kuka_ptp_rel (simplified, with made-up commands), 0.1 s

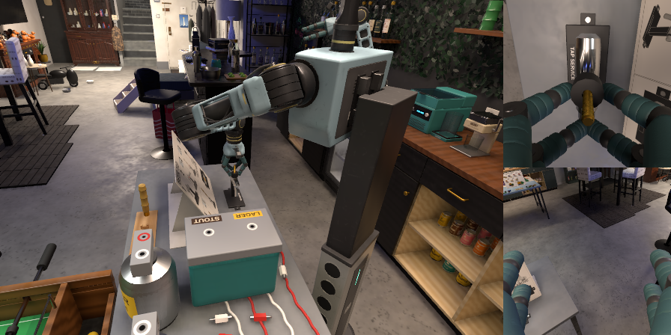R joints 11 58 49 118 95 -88 85, 434 -399 638, 83 44 -35, 45 -89 -7, 112, tips 19 -66 131, 19 66 131, -19 66 131, -19 -66 131. L joints 61 28 -94 97 62 -76 -48, 404 67 133, 0 0 -100, 52 85 0, 21, tips 19 19 130, 19 -19 131, -19 -5 126, -19 6 126. Torso joints 927. Base. Camera -352 790 735, 59 -65 -49, -72 -69 4

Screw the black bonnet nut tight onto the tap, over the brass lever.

L: PTP_REL {A1 0.29, A2 -0.08, A3 -0.39, A4 0.13, A5 0.13, A6 0.21, A7 -2.66}
L: GRIP(6.9)
